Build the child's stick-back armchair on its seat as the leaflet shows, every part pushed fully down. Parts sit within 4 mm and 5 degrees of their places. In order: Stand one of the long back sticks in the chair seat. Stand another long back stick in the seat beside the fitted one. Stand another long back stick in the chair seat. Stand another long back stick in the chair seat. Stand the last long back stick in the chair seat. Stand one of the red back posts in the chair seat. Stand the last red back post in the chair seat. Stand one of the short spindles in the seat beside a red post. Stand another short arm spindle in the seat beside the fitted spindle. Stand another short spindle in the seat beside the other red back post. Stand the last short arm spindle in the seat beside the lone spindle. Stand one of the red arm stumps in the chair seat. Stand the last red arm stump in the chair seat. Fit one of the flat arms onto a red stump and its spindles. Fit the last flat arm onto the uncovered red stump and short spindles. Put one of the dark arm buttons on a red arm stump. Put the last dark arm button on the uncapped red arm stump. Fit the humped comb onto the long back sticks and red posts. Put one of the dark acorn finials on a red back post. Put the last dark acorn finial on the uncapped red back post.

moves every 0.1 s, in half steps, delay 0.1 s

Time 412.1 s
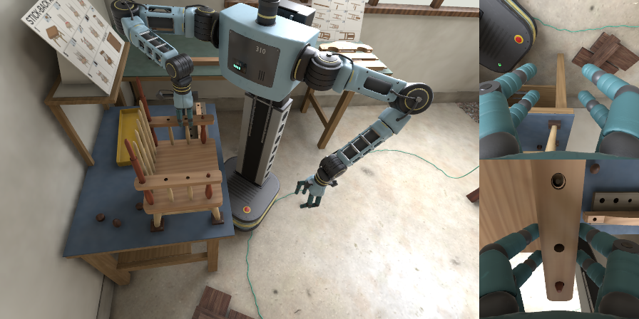C550 R466657427500600500485500599035t519474631i519526631m481526631r481474631e414590482 L591710374480598497517500402049t519533631i519467631m481467631r481533631e645598400

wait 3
Rt500516496i500472489m500473489r500527490
Rt500506499i500490498m500490498r500509498
Rt500499500i500501500m500501500r500499500
R500502503t500497500i500503500m500503500r500497500
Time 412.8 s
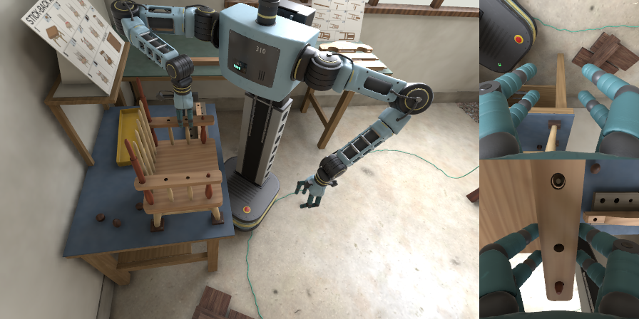C550 R466657427500600500485500599037t519473631i519526631m481526631r481473631e414590481 L591710374480598497517500402049t519533631i519467631m481467631r481533631e645598400

Rt500495500i500505500m500505500r500496500
Rt500489500i500512500m500511500r500489500
Ri500510500
Rt500494500i500506500m500506500r500493500
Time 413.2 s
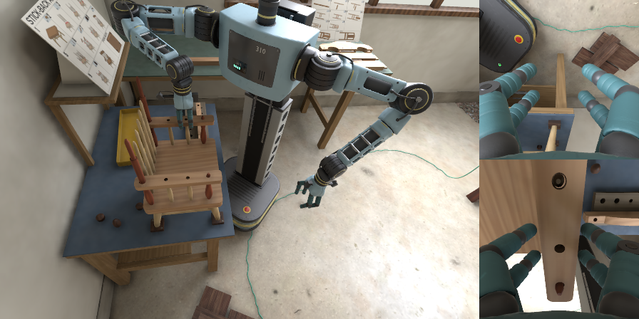C550 R466657427500600500485500599053t519465631i519534631m481534631r481466631e414590481 L591710374480598497517500402049t519533631i519467631m481467631r481533631e645598400

hold
hold
R500494503
R500472503
R500444500499498501500t500505500i500495500m500496500r500505500
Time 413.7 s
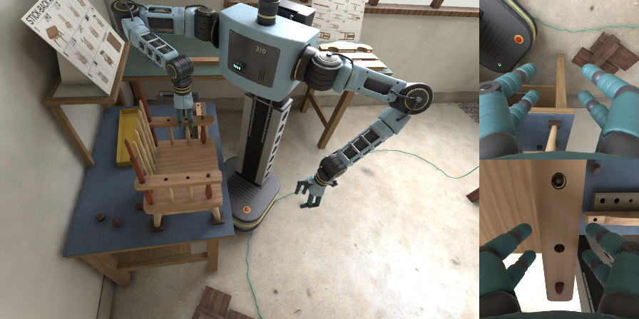C550 R466657427500600500485500599060t519462631i519538631m481538631r481462631e414590481 L591710374480598497517500402049t519533631i519467631m481467631r481533631e645598400

R503414489497484506500
R506394478495468513500t500502500m500496500e511444471
R505378470495450518500t500509499i500486498m500486498r500514498
R501366469492440524500t500504499i500495499m500495499r500505499
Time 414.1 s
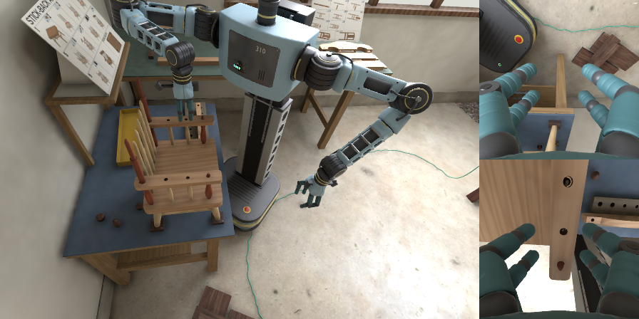C550 R467643424496600498475501597051t519466631i519533631m481534631r481467631e415585480 L591710374480598497517500402049t519533631i519467631m481467631r481533631e645598400

R495358477491434525500t500499500i500502500m500501500r500498500
R488352487486432526500t500496501m500506501r500494501
R477352502484432523500
R468354513482432522500e506460557
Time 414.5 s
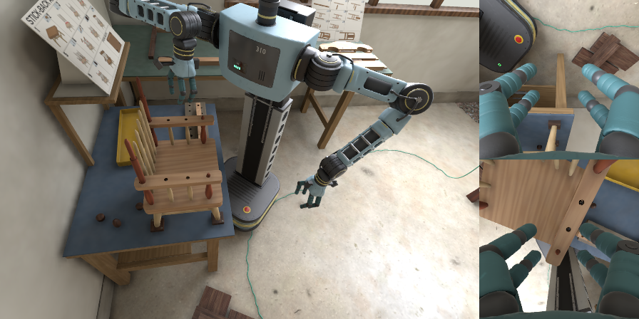C550 R466620420485598488442501581049t519467631i519532631m481532631r481468631e417575477 L591710374479598497517500402049t519533631i519467631m481467631r481533631e645598400

R458360525481432521500
R451364538480432519500
R442374552477432516500
R431382564475432515500
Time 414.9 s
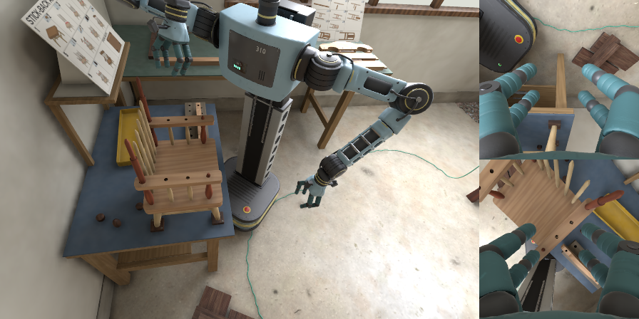C550 R459597423482594470416501554050t519467631i519533631m481533631r481467631e418570489 L591710374479598497517500402049t519533631i519467631m481467631r481533631e645598400

R419398578473432512500
R412416590473434509500
R405440600473434506500
R403460604474436505500
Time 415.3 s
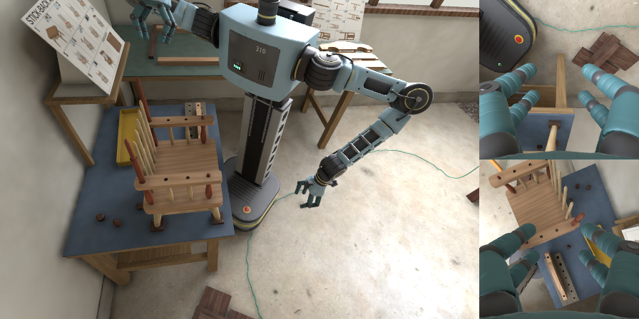C550 R447581435492587451402501518050t519467631i519533631m481533631r481467631e419578510 L591710374479598497517500402049t519533631i519467631m481467631r481533631e645598400

R412478596479448503500
R428490578484464501500
R456498549490480501500
R478500523
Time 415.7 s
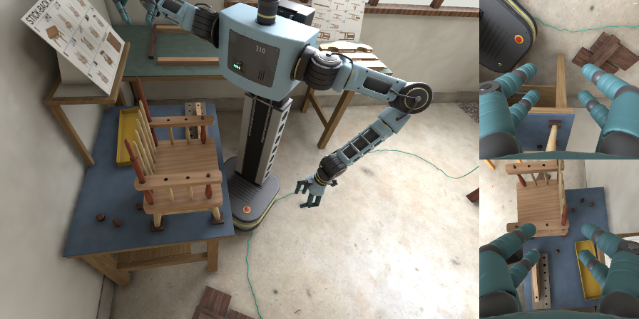C550 R433577450507580441401501490050t519467631i519533631m481533631r481467631e428590530 L591710375480598496517500402049t519533631i519467631m481467631r481533631e645598400

hold
R499500501
hold
hold
hold
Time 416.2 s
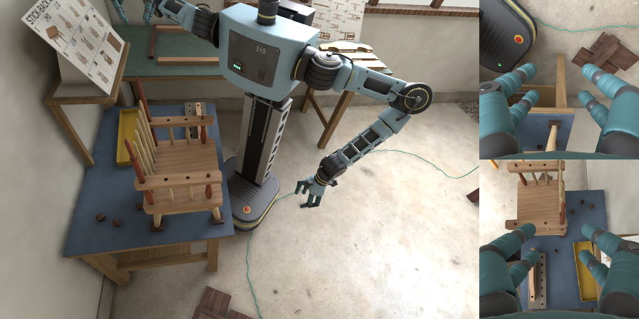C550 R432577451507580440401500488050t519467631i519533631m481533631r481467631e430592533 L591710374480598496517500401049t519533631i519467631m481467631r481533631e645598400

hold
hold
R501500499
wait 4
R501504501e493504496 L500504500
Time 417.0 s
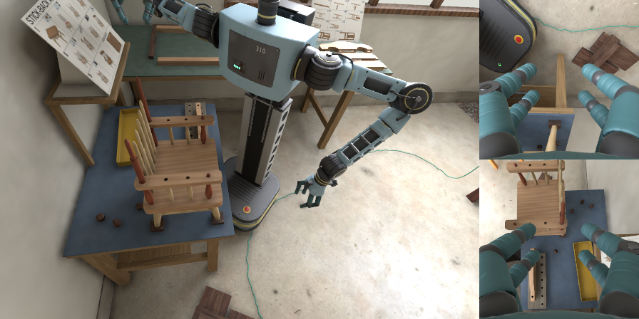C550 R432577451507580440401500488050t519467631i519533631m481533631r481467631e430592533 L591710374480598496517500402049t519533631i519467631m481467631r481533631e645598400

R501510501e495514494 L500512500e500512500
R500520500e495524494 L500522500e500522500
R499532501e497532497 L501532501e500532500
R499544501e499542499 L501542501e499542499
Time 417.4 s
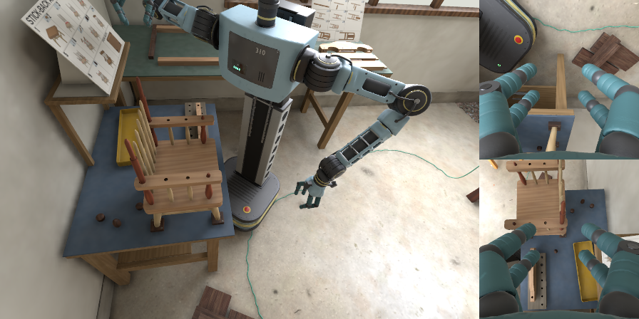C550 R432579451507580440401500488050t519467631i519533631m481533631r481467631e429594532 L591712374480598497517500402049t519533631i519467631m481467631r481533631e645599400

R500552503e503550503 L501552501e497548494
R501558501e505552506 L500560500e495552486
R501558501e504552504 L500560500e496554490
R500558500e503554503 L500558500e497556494
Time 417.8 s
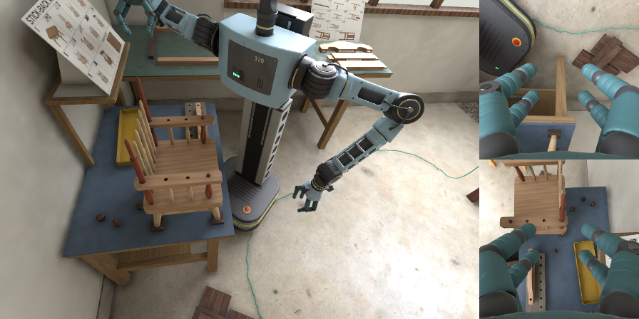C550 R432588451507580440401500488050t519467631i519533631m481533631r481467631e430601533 L591721374479598496517500402049t519533631i519467631m481467631r481533631e644606399

R500556500e499554499 L500554500e501556501
R501558501e499556499 L500556500e500556500
R501558501e500556500 L501558501e500556497
R501558501e499556499 L501558501e500558500
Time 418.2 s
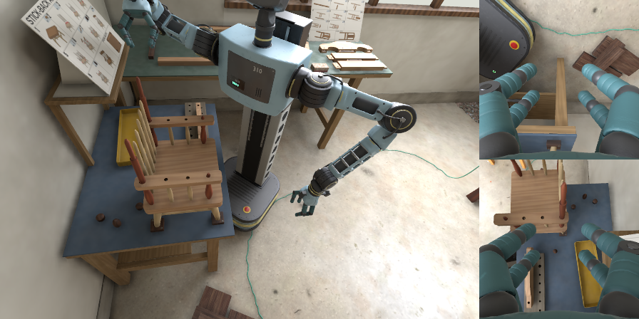C550 R432597451507580440401500488050t519467631i519533631m481533631r481467631e430610533 L591730374480598496517500402049t519533631i519467631m481467631r481533631e644616398

R501558501e499558499 L501558501e501560501
R501558501e497558497 L499558501e500560503
R501560501e500558500 L500560500e500558497
R500560500e500558500 L500560500e499558496
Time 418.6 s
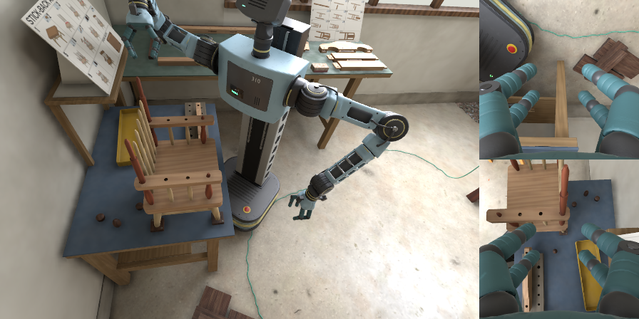C550 R432607451507580440401500488050t519467631i519533631m481533631r481467631e430620533 L591740375480598496517500402049t519533631i519467631m481467631r481533631e644625398

R500560500e500558500 L500560500e499558496
R500558500e497558497 L500556500e501560504
R501558501e497558497 L500558500e501562504
R500558503e499558499 L500558500e501562504
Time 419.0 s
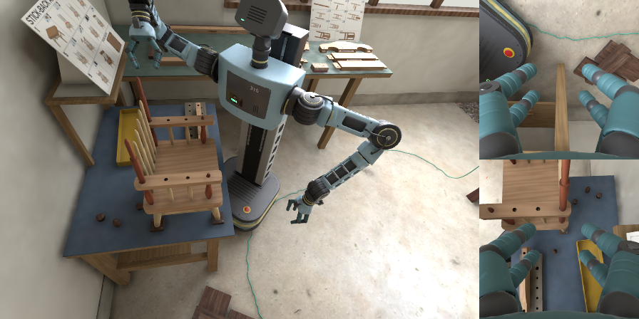C550 R432617451507580440401500488050t519467631i519533631m481533631r481467631e430630533 L591750374480598497517500402049t519533631i519467631m481467631r481533631e644635398

R500558503e500558500 L500560500e500560500
R500558500e500556500 L500558500e499558499
R500554500e499554499 L501554501e500556503
R500554500e499552499 L501554501e500554500
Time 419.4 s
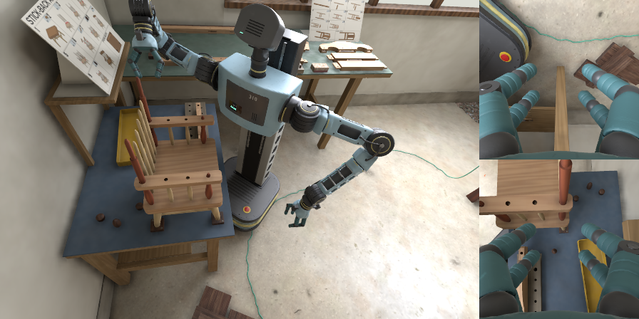C550 R432626451507580440401500488050t519467631i519533631m481533631r481467631e430639533 L591759374480598496517500402049t519533631i519467631m481467631r481533631e644645398

R501552501e499552499 L501554501e500554503
R501556501e500554500 L500556500e500554497
R501556501e499556499 L500556500e501558501
R501558501e499558499 L499558501e501560501
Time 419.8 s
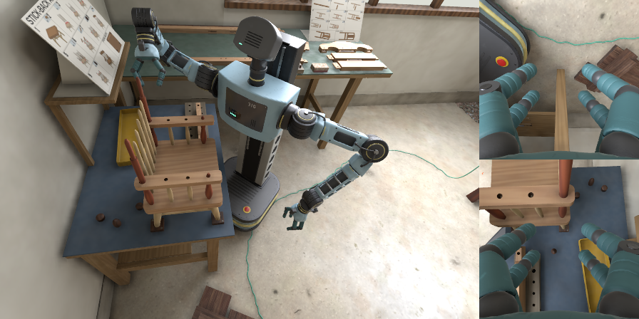C550 R432635451507580440401500488050t519467631i519533631m481533631r481467631e430648533 L591768374480598496517500402049t519533631i519467631m481467631r481533631e644654398

R500560500e499558499 L499558501e500562503
R500558500e499558499 L500558500e501560501
R500556500e497556497 L501554501e503558506
R501548501e493554493 L501548501e505556512
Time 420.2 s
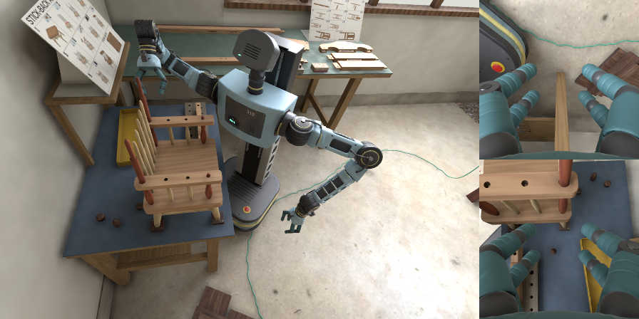C550 R432645451507580440401500488050t519467631i519533631m481533631r481467631e430658533 L591778374480598496517500402049t519533631i519467631m481467631r481533631e644663399

R501540501e493546493 L501540501e504548513
R501530501e495534494 L500530500e503536509
R500520500 L500520500e500524503
Le499512499
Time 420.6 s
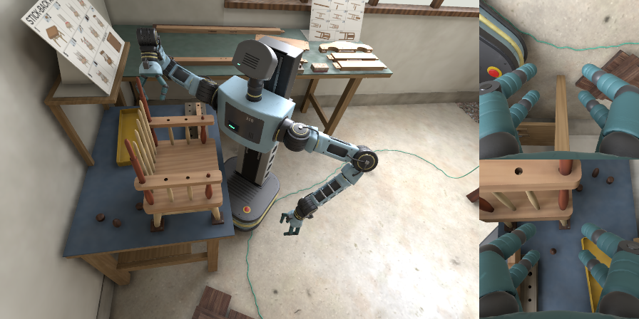C550 R432651451508580440401500488050t519467631i519533631m481533631r481467631e429666532 L591784375480598496517500402049t519533631i519467631m481467631r481533631e645671400

R500504503
hold
hold
R500500500
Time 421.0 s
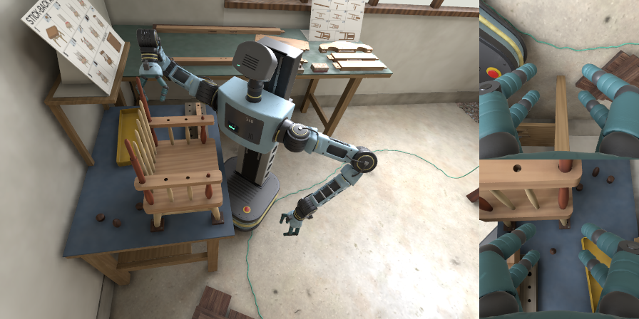C550 R432652451507580440401500488050t519467631i519533631m481533631r481467631e429667532 L591785375480598496517500402049t519533631i519467631m481467631r481533631e645673400

hold
R500504500503500500500
R499526496508498500500
R496556490515494502500
R489590483521492502500
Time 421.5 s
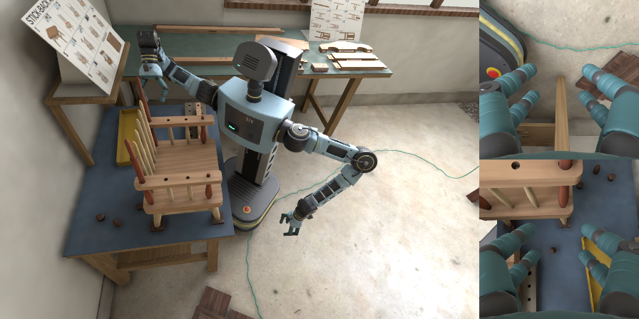C550 R431654451508581442401500487050t519467631i519533631m481533631r481467631e429667532 L591785375480598496517500402049t519533631i519467631m481467631r481533631e645673400

R484616482525494504500
R479630481524498505500 L500500500
R475636482521500505500
R472638479517502503500
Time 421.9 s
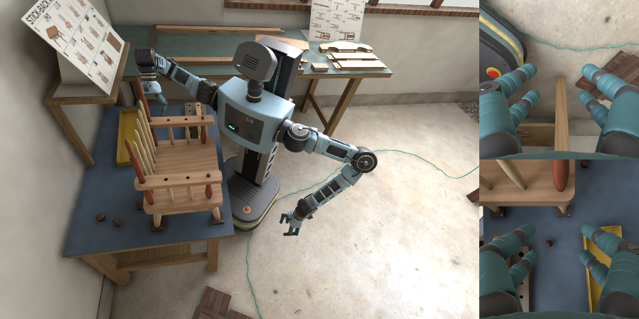C550 R429673448508588454401500484050t519467631i519533631m481533631r481467631e431669534 L591785375480598496517500402049t519533631i519467631m481467631r481533631e645673400

R470638479514502503500
R464636476510502502500
R460632472507500502500
R452626463504498502500
